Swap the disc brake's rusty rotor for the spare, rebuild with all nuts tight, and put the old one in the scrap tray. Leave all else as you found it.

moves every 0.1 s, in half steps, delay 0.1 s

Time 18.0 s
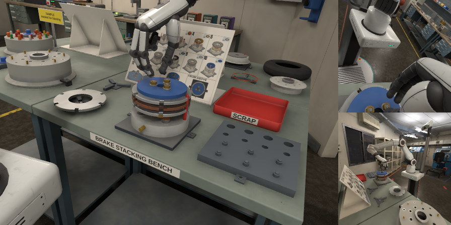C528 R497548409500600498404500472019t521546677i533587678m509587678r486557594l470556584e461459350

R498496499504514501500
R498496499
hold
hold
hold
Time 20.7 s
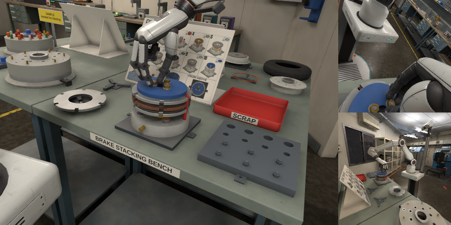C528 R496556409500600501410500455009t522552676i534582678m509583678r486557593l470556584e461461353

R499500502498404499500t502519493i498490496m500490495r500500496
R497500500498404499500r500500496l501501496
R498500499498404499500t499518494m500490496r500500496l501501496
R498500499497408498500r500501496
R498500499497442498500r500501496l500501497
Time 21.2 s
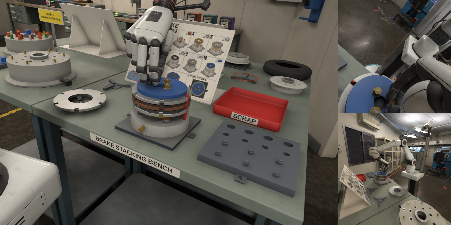C528 R495556410499600501479501402006t523554676i533581677m509582677r486557586l470557578e451460357

Ri498491497r500501496l500501497
R501500498498498499500
Rr499501497l500501497
R501500496t498513496i499493498m499493497l500501498
R501494486t499504499i500497499m500497499r500500501l500500501
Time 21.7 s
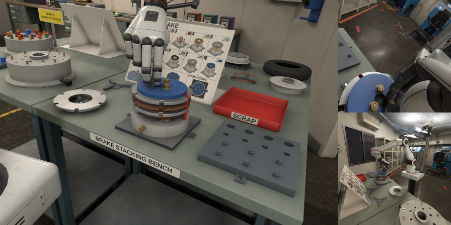C528 R495556410500600500488500401006t523554676i534582677m509582677r486558581l469559573e449459357

R498490476t500499500i500501500m500501500
R483492475500504500500t501500499i500503500m501503500
R471498476500508500500i500505501m500505501
R471502471500510500500t499506498i500504500m500504500
R485504464497510500500t499510497i500501500
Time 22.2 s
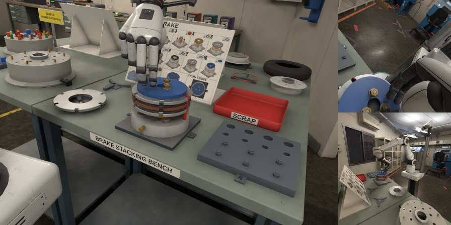C528 R491555405500600501484501401021t521542678i534584677m509585678r486558583l469558575e447455352

R507504463497510500500t503511497m500501500
R523502472499510502500t505509498
R531500488499510502500
R530498503500510500500t500497501i500501500m500501500r500499503l501498503
R521496518500510500500t498494502i500502501r500499506l501497504
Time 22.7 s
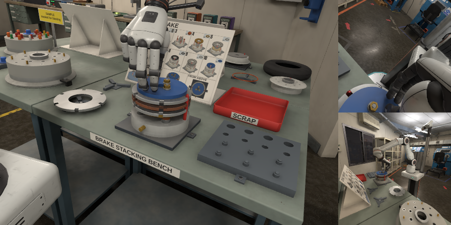C528 R497556401500600500475500403010t524553675i534584677m509586677r486558584l469557576e450455351

R510496527500508500500t498494502r500499506l501498504
R493496530500508500500t498496501r500500506l501498504
R475498524501508498500t497495501r500500503l500500502
R464500511501508498500r500500503l500500502
R460502497500508500500t495497500l500501502
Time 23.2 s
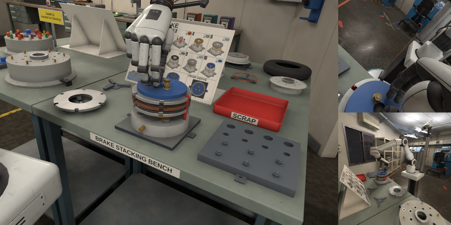C528 R495555407501600500468501405021t526544677i534586678m509587677r486557592l470555582e451458355

R464504481500508503500t493501499
R477506468500508503500t495506499
R497504463500508500500t499508499
R515502466500508500500t502508499
R527498480499508502500t504506499
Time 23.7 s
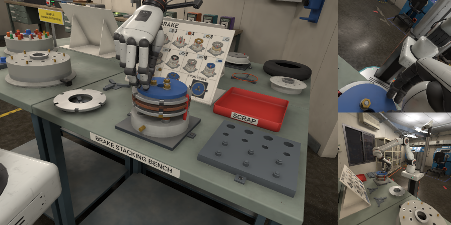C528 R491556401501600501461501408017t515548676i534586678m509587677r486557593l470555583e449455351

R534498495499510502500t506501500
R528498513500510500500t505498500
R517498525500508500500t504496501
R499496532500508500500t502494502
R483498530500508500500t499494502
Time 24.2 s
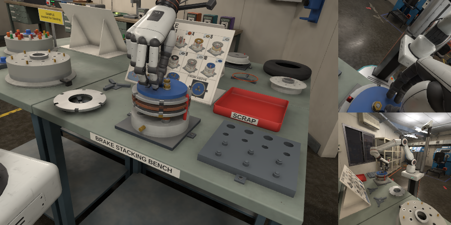C528 R497555405499600500453500412015t525549676i534586678m509587677r486557593l470555583e454459355

R468500516501508498500t498496501
R460502503501508498500t494496501
R460504487502508501500t492500500
R469504475500508503500t492507498
R490502463499508502500t497511497
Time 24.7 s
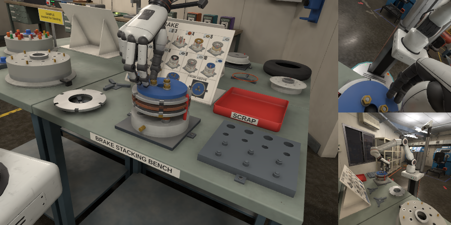C528 R489556406500600500447500415026t517539678i534586678m509587677r486557593l470555583e451457353

R509500464500508500500t501510498
R526500475500508500500t504508499
R533498489500510500500t506503500
R531496508499510502500t506499501
R522496521500508500500t504496501
